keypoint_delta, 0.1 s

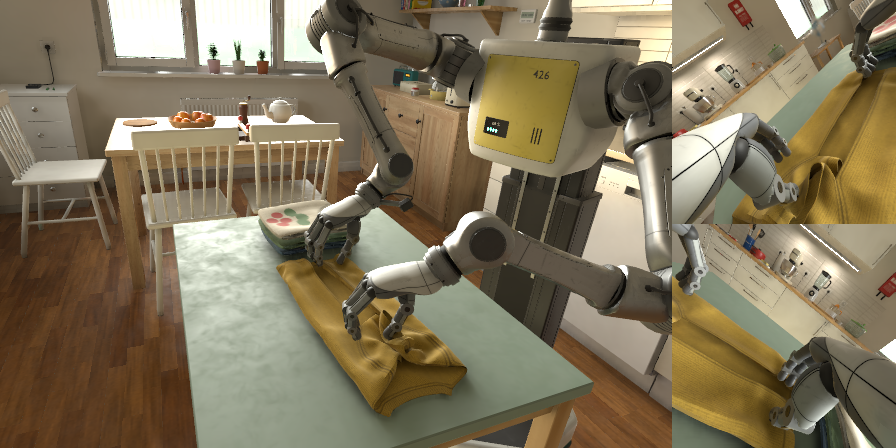R 10 455 835, -19 98 -10, -88 -21 -43, 40, tips 14 23 134, 25 79 135, 7 79 135, -11 80 131. L 84 447 589, -21 98 -1, 98 21 2, 39, tips 14 -23 134, 25 -79 135, 7 -78 136, -11 -79 131. Camera 489, 2 41 91, 100 -5 0

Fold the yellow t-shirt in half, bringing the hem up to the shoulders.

R499500507502501502494498498t500500500i500500500m500500500r500500500 L492500499500502500491498500t500500500i500500500m500499500r500500500
